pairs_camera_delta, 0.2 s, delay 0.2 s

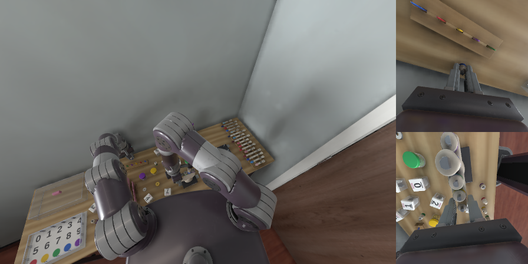R -122 270 772, 0 61 79, 43 71 -55, 29. L -491 183 968, 0 61 79, -84 43 -34, 16. Base. Camera 901, 0 -61 -79

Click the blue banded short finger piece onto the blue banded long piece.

R: position x=+0 y=-4 z=-6 rotation rx=-0.2 ry=+0.0 rz=+0.0 grip=+5 | L: position x=+1 y=-4 z=-6 rotation rx=+0.1 ry=+0.0 rz=+0.0 grip=-16 | base forward=+0 left=+0 turn_left=+0.0
